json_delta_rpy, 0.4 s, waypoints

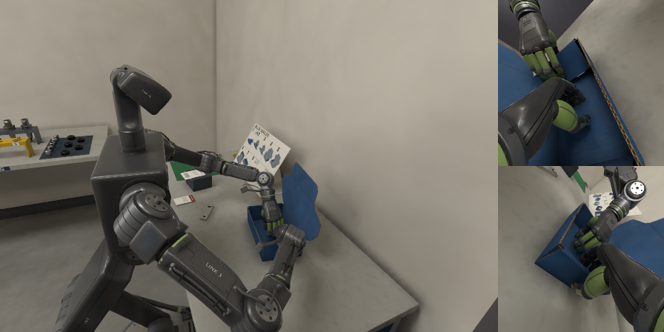R 492 -68 848, 29 12 -95, 9 98 15, 41, tips 16 24 123, 21 81 125, 4 81 125, -12 77 122, -28 79 109. L 485 65 817, 0 0 -100, 1 100 0, 30, tips 15 -25 124, 21 -70 125, 4 -70 125, -12 -70 121, -27 -72 109. Base. Camera 96 -727 1569, 30 84 -45, 95 -31 5

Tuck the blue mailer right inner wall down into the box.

{"right": {"position": {"x": 3.6, "y": -6.5, "z": -6.5}, "rotation": {"roll": -0.5, "pitch": -6.4, "yaw": -0.8}, "grip": 0.35, "thumb": {"thumb_x": -0.5, "thumb_y": 4.1, "thumb_z": 0.2}, "index": {"index_x": 0.2, "index_y": -5.9, "index_z": 0.1}, "middle": {"middle_x": 0.0, "middle_y": -2.5, "middle_z": 0.1}, "ring": {"ring_x": 0.0, "ring_y": -1.9, "ring_z": -0.1}, "little": {"little_x": 0.0, "little_y": -1.9, "little_z": 0.0}}, "left": {"position": {"x": -1.7, "y": 2.7, "z": -11.1}, "rotation": {"roll": 0.6, "pitch": 0.2, "yaw": 0.0}, "grip": 0.15, "thumb": {"thumb_x": 1.1, "thumb_y": -3.7, "thumb_z": 0.0}, "index": {"index_x": -0.5, "index_y": 4.6, "index_z": -0.2}, "middle": {"middle_x": 0.0, "middle_y": -0.1, "middle_z": 0.0}, "ring": {"ring_x": 0.0, "ring_y": -0.7, "ring_z": 0.0}, "little": {"little_x": 0.1, "little_y": -0.2, "little_z": 0.0}}}
